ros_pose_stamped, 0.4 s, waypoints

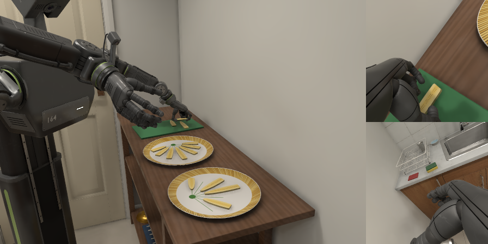R 533 -125 1206, 73 53 -43, 47 -85 -25, 81, tips 13 -10 103, 18 89 104, 3 90 105, -11 90 102, -24 88 86. L 204 653 866, 0 1 -100, -90 -44 0, 26, tips 13 -13 90, 13 -67 91, 5 -37 62, -8 -34 56, -18 -33 50. Base. Camera 851 -660 1379, -41 85 -33, 90 43 -3
right_pose: {position: {x: 0.5325, y: -0.1253, z: 1.2059}, orientation: {x: -0.834, y: -0.147, z: -0.479, w: 0.233}}
right_gripper: {position: 0.0806}
right_thumb: {thumb_x: 0.0125, thumb_y: -0.0104, thumb_z: 0.1033}
right_index: {index_x: 0.0178, index_y: 0.0890, index_z: 0.1043}
right_middle: {middle_x: 0.0033, middle_y: 0.0896, middle_z: 0.1053}
right_ring: {ring_x: -0.0106, ring_y: 0.0899, ring_z: 0.1022}
right_little: {little_x: -0.0236, little_y: 0.0879, little_z: 0.0858}
left_pose: {position: {x: 0.2038, y: 0.6529, z: 0.8661}, orientation: {x: -0.848, y: 0.530, z: 0.005, w: 0.005}}
left_gripper: {position: 0.0265}
left_thumb: {thumb_x: 0.0129, thumb_y: -0.0127, thumb_z: 0.0902}
left_index: {index_x: 0.0135, index_y: -0.0668, index_z: 0.0910}
left_middle: {middle_x: 0.0053, middle_y: -0.0367, middle_z: 0.0622}
left_ring: {ring_x: -0.0081, ring_y: -0.0341, ring_z: 0.0555}
left_little: {little_x: -0.0180, little_y: -0.0328, little_z: 0.0498}
base: {forward: 0.0000, left: 0.0000, turn_left: 0.000}

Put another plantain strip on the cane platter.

right_pose: {position: {x: 0.5326, y: -0.1254, z: 1.2055}, orientation: {x: -0.834, y: -0.147, z: -0.479, w: 0.233}}
left_pose: {position: {x: 0.1324, y: 0.6929, z: 0.8516}, orientation: {x: -0.904, y: 0.427, z: -0.003, w: -0.001}}
left_gripper: {position: 0.0266}
left_thumb: {thumb_x: 0.0129, thumb_y: -0.0126, thumb_z: 0.0901}
left_index: {index_x: 0.0135, index_y: -0.0668, index_z: 0.0909}
left_middle: {middle_x: 0.0053, middle_y: -0.0367, middle_z: 0.0620}
left_ring: {ring_x: -0.0081, ring_y: -0.0341, ring_z: 0.0556}
left_little: {little_x: -0.0178, little_y: -0.0329, little_z: 0.0498}
base: {forward: 0.0000, left: -0.0001, turn_left: 0.000}
